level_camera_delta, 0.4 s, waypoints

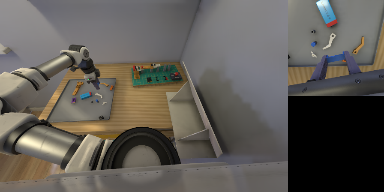R -306 474 430, 0 100 0, -25 0 97, 42. Base. Head -3 54. Camera 570, 0 81 58, 100 0 0

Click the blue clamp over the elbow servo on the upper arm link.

R628480576500504500490 B500500500
